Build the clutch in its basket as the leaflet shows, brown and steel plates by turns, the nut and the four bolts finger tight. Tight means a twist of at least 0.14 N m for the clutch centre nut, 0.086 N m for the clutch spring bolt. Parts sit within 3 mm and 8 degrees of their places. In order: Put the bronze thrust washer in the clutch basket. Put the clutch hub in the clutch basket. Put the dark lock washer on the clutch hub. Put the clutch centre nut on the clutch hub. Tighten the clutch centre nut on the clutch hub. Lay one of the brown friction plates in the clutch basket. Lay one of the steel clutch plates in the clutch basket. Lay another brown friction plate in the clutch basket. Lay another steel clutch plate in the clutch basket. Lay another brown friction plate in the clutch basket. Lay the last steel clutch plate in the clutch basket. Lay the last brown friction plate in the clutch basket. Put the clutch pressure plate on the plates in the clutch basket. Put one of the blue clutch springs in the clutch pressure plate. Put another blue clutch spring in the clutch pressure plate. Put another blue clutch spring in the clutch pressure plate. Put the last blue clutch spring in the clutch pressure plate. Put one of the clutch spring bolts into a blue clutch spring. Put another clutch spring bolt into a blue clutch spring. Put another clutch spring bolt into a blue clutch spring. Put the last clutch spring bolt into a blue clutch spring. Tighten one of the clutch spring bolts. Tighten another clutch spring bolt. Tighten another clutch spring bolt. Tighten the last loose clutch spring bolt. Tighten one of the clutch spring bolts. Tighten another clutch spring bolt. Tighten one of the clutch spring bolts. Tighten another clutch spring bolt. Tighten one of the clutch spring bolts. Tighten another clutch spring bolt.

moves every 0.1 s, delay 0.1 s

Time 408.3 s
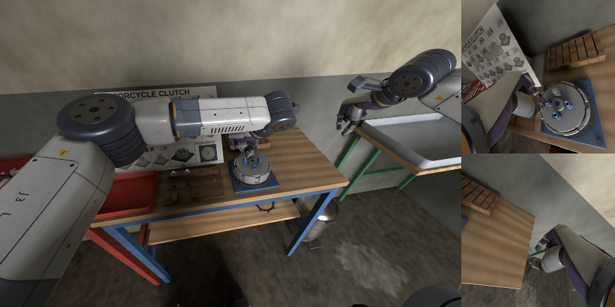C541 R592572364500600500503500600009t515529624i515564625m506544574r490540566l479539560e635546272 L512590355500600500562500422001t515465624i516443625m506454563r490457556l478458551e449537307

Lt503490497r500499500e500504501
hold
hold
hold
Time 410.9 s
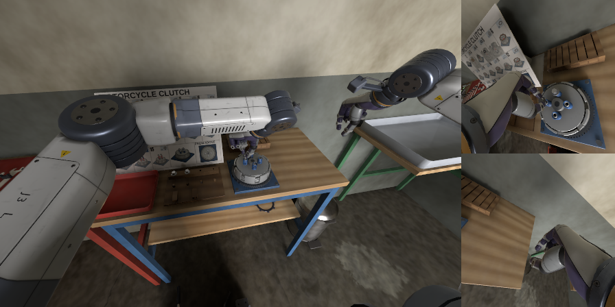C541 R592572364500600500503500600009t515529624i515564625m506544574r490540566l479539560e635546272 L513590355500600500562500422001t515465624i516443625m506454563r490457556l478458551e450538307

L501502500
L500502500
L500502500
L500502500
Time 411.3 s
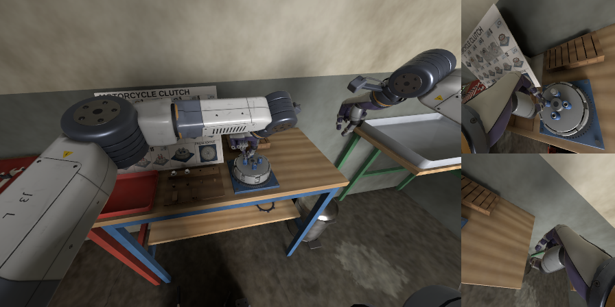C541 R592572364500600500502500600009t515529624i515564625m506544574r490540566l479539560e635546272 L513591355500600500562500422001t515465624i516443625m506454563r490457556l478458551e450539307

L500503500
L500504500
L500505500
L500505500t502490497
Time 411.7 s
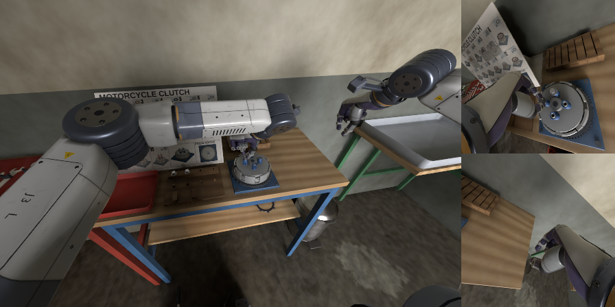C541 R592572364500600500502500600009t515529624i515564625m506544574r490540566l479539560e635546272 L513592355500600500562500422001t515465624i516443625m506454563r490457556l478458551e450539307

L500504500
L500498500
hold
hold
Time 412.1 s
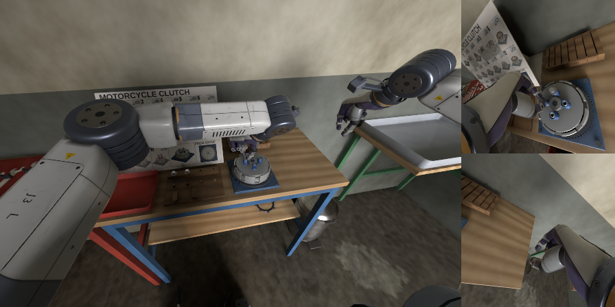C541 R592572364500600500502500600009t515529624i515564625m506544574r490540566l479539560e635546272 L513593355500600500562500422002t515466624i516444625m506454563r490457556l478458551e450540307

hold
hold
hold
L500499500500512499500t503489497
L500499500500526499500
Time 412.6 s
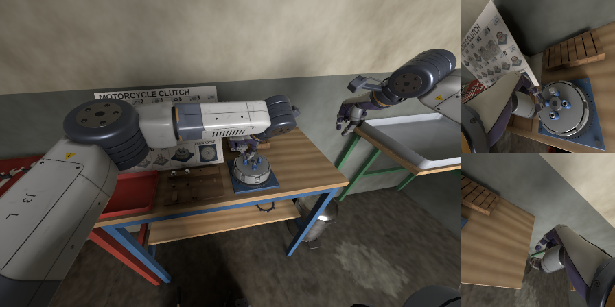C541 R592572364500600500503500600009t515529624i515564625m506544574r490540566l479539560e635546272 L513593355500600500562500422002t515466624i516443625m506454563r490457556l478458551e450540307

L499500500501540499500
L499501500501550500500e452501497
L500501500500555500500
L500500500500556500500
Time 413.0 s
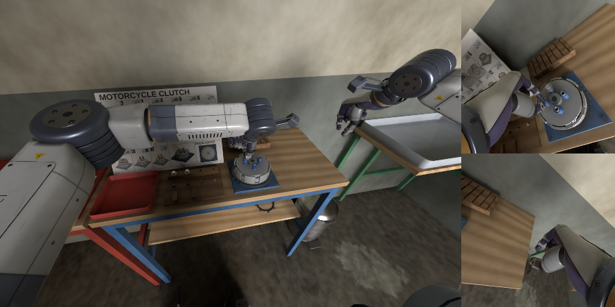C541 R592572364500600500502500600009t515529624i515564625m506544574r490540566l479539560e635546272 L513593355500600500514500401002t516466624i516443625m506454563r490457556l478458551e435540307

L500500500500553499500e465514495
L500499500501550499500e474510495
L500499500501547499500
L500499500500545499500
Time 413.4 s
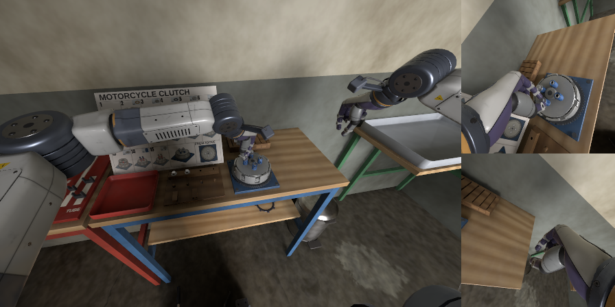C541 R592572364500600500502500600009t515529624i515564625m506544574r490540566l479539560e635546272 L513593355500600500435500424002t517465624i516443626m506454563r490457556l478458551e419546304

L500499501500544499500
L500499501500544500500
L500499500500546500500
L501499500500543500500e528507507
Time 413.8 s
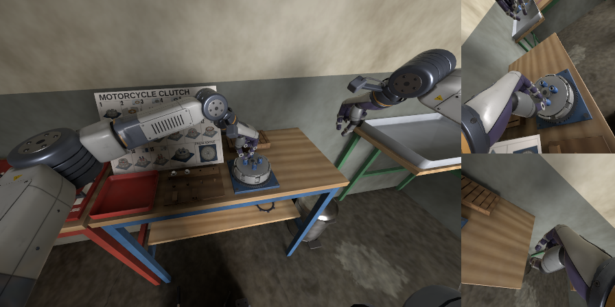C541 R592572364500600500503500600009t515529624i515564625m506544574r490540566l479539560e635546272 L513593355500600500402500478002t518465624i516443626m506454563r490457556l478458551e424556306

L501499500500537499500t498490497
L500499500501525500500
L500499500500512500500
hold
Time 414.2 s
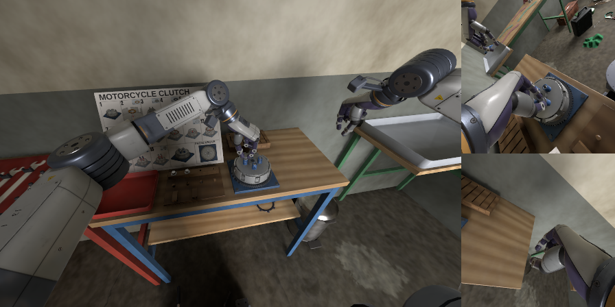C541 R592572364500600500503500600009t515529624i515564625m506544574r490540566l479539560e635546272 L513593355501600500402501522002t518465624i516443626m506454563r490457556l478458551e432557308

hold
hold
Lt499495498i500505498
Lt500501500i500499500
Lt500503500i500498500
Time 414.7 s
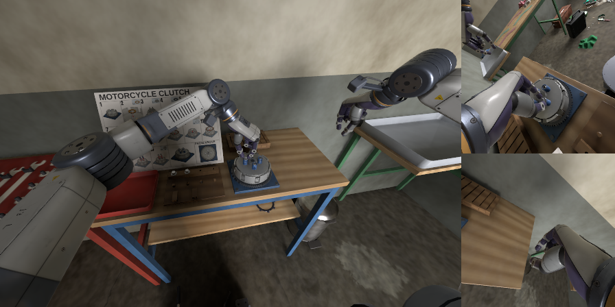C541 R592572364500600500502500600009t515529624i515564625m506544574r490540566l479539560e635546272 L513592355501600500403501524003t517466624i516442625m506454563r490457556l478458551e433557308

Lt500504500i500496500
Lt499506500i499493500m500501503r500502502l500501502
Lt499504500m500501504r500502504l500501503
Lt498502500m500502507r500502507l501502506
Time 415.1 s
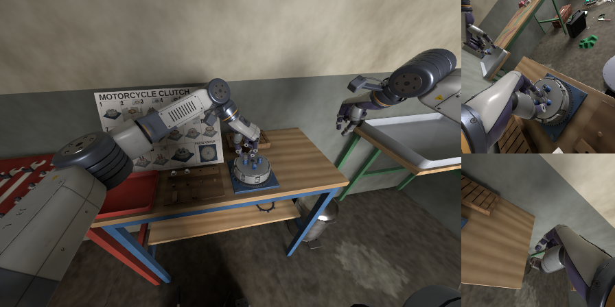C541 R592572364500600500502500600009t515529624i515564625m506544574r490540566l479539560e635546272 L513592355501600500403501524010t517471624i516437626m506455564r490458557l478459552e433557308

Lm500500503l501501503
Lm500502505
Lm500501504r500500502l500500502
L500498500r500500502
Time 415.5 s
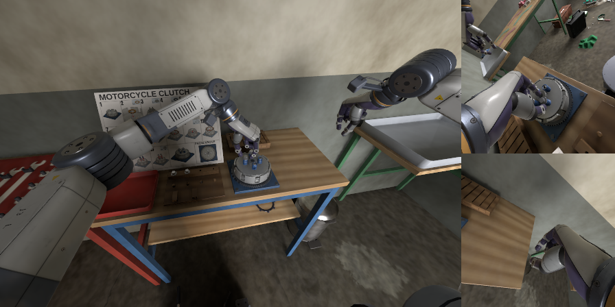C541 R592572364500600500503500600009t515529624i515564625m506544574r490540566l479539560e635546272 L513592355501600500403501524011t515472624i515434626m507458571r490459563l479460556e433557308

L500493500m500500502r500500502
L500490500m500499502r500500502l500500502
L500489500r500501501
L497492500501496500500
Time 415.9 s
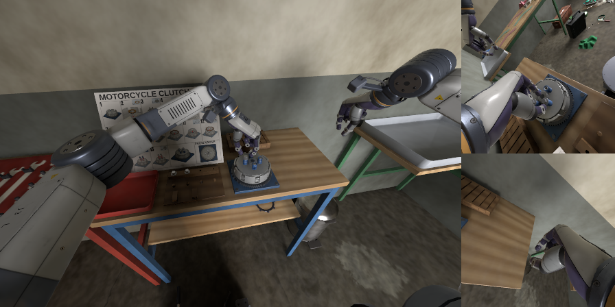C541 R592572364500600500503500600009t515529624i515564625m506544574r490540566l479539560e635546272 L513589355501600500403501524011t515472624i515434626m507457574r490459566l478460559e434555308

L492498499500491500500l501501501e483495498
L484502499500483500500
L477505499500476500500
L473506499500471500500
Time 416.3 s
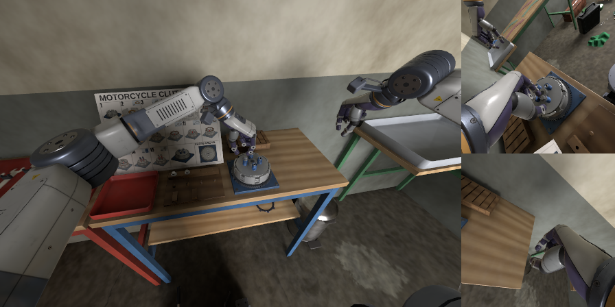C541 R592573364500600500502500600009t515529624i515564625m506544574r490540566l479539560e635547272 L507590355500600500400500502011t515472624i515434626m507457574r490460566l479461560e422554306

L472506498500469500500
L472505498500470499500e459490483
L473505498499470499500
L473505499499469500500
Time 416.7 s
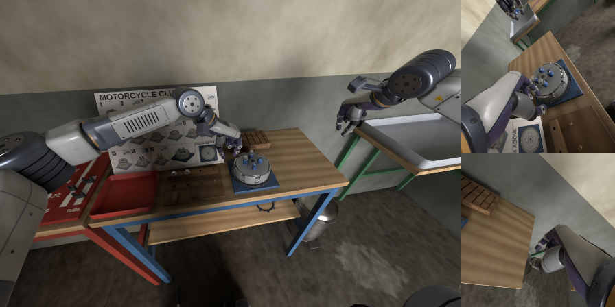C541 R592572364500600500503500600009t515529624i515564625m506544574r490540566l479539560e635546272 L495591354501600500409501458011t515472624i515434626m507457574r490460566l479461560e405550299

L473505499500470500500
L473506498500470500500
L473506498499469500500
L473506498499470500500
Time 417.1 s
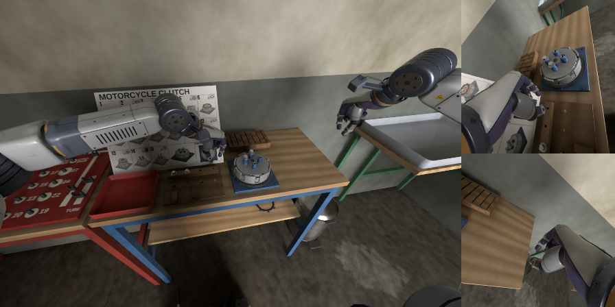C541 R592572364500600500502500600009t515529624i515564625m506544574r490540566l479539560e635546272 L485594353500600501432501427011t515472624i515434626m507457574r490460566l479461560e398547294

L473506499500470500500e488491490
L473505499500469500500
L473505499499469500500
L473506498499469500500
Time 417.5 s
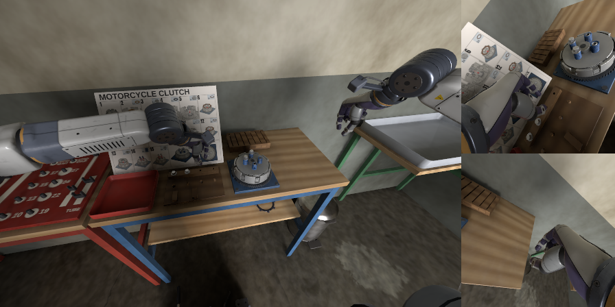C541 R592572364500600500502500600009t515529624i515564625m506544574r490540566l479539560e635546272 L474596353501600501469501405011t515472624i515434626m507457574r490460566l479461560e392544290

L473506499500469500500
L474507499500471500500e499498499
L476508499499473500500e502497501
L483509499499481501500
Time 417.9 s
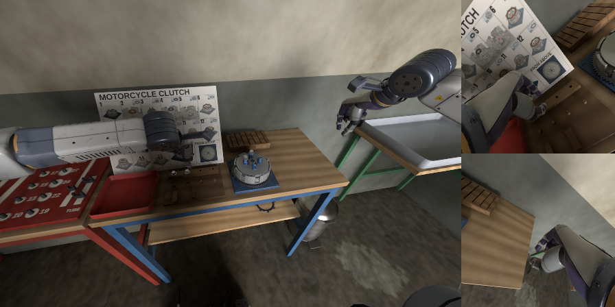C541 R592572364500600500502500600009t515529624i515564625m506544574r490540566l479539560e635547272 L463599352501600501512500401011t515472624i515434626m507457574r490460566l479461560e391544289

L493511500500491501500
L498510500
hold
hold
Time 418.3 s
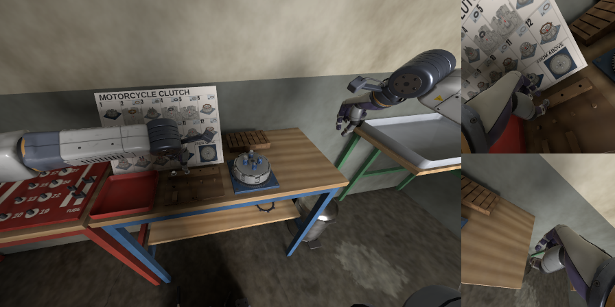C541 R592572364500600500503500600009t515529624i515564625m506544574r490540566l479539560e635546272 L459603352500600501525500403011t515472624i515434626m507457574r490460566l479461560e391545289

hold
hold
L501501500500503500500
L500502500500507500500
L500504500500511500500
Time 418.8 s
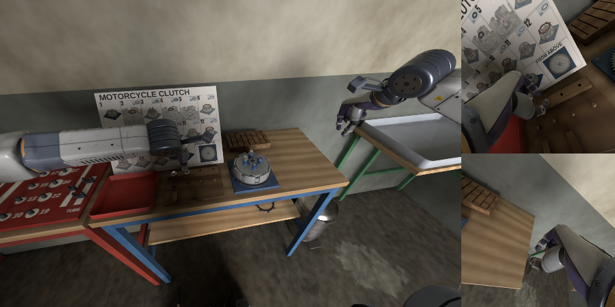C541 R592572364500600500503500600009t515529624i515564625m506544574r490540566l479539560e635546272 L459603352500600500522500402011t515472624i515434626m507457574r490460566l479461560e391545289

L500506500500515500500
L500507500500514500500
L499507500500510500500
L500507499500506500500
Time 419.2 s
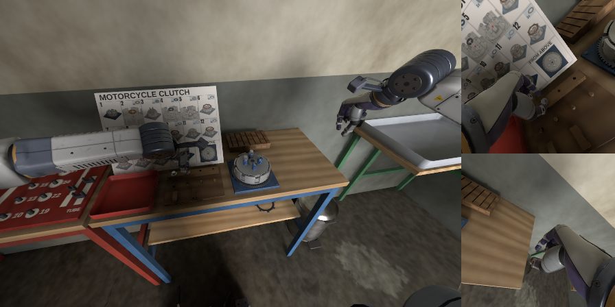C541 R592572364500600500502500600009t515529624i515564625m506544574r490540566l479539560e635546272 L459605352500600500504500400011t515472624i515434626m507457574r490460566l479461560e388547286

L500507500
L500505500
L500504500
hold
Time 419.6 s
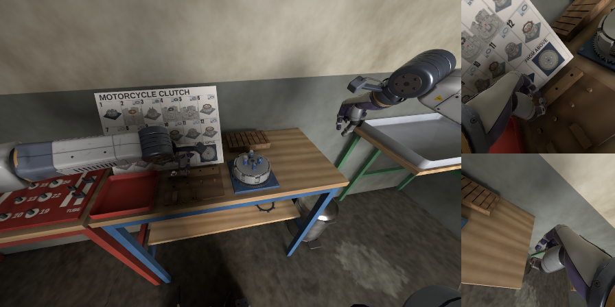C541 R592572364500600500503500600009t515529624i515564625m506544574r490540566l479539560e635546272 L459608352500600500500500400011t515472624i515434626m507457574r490460566l479461560e387549286

hold
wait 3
Lt500495500i501506500
hold
Lt500495500i501506500
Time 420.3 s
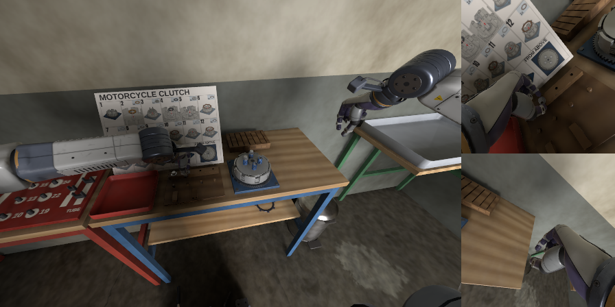C541 R592572364500600500503500600009t515529624i515564625m506544574r490540566l479539560e635546272 L459608352500600500500500400008t515470624i516437626m507457574r490460566l479461560e387549286

Lt500496500i500506500
Lt500496500i500506500
Lt500499500i500502499
Lt500496499i501506498l500500499
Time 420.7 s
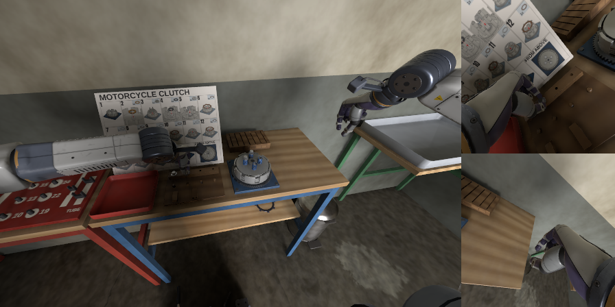C541 R592572364500600500502500600009t515529624i515564625m506544574r490540566l479539560e635546272 L459608352500600500500500400002t515467625i516442627m507457574r490460566l479461560e387549286

Lt501491497i502509496m500500497r500500498l500500498
Lt501490496i502511496r500500497l500500497
Lt501488496i502513496m500500497r500500497
Lm500500497r500500497l501499497
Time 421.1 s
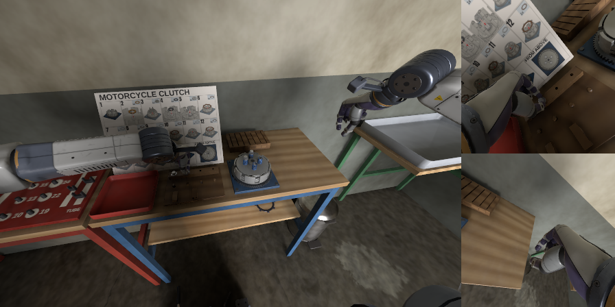C541 R592572364500600500502500600009t515529624i515564625m506544574r490540566l479539560e635546272 L459608352500600500500500400000t515465624i516442626m507457572r490460564l479461557e387549286

Lm500500497r500500497
Lm500500497r500500497l501499498
L500500500i502513495m500500497r500500497l500500498
L500497500
